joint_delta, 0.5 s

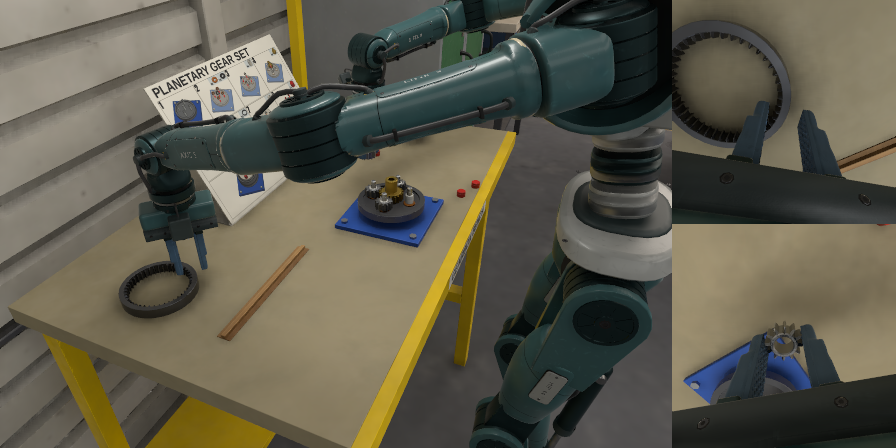R joints 72 30 -88 96 -106 85 -96, 456 -103 82, 1 0 -100, -32 -95 -1, 32. L joints 75 33 -93 47 89 -74 -31, 594 331 43, 0 0 -100, -70 -71 0, 29. Torso joints 492. Base. Camera 58 828 563, 39 -74 -55, -90 -44 -4

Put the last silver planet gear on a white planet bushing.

R511426500643502566689491 L500501500502500500501500 B500500500
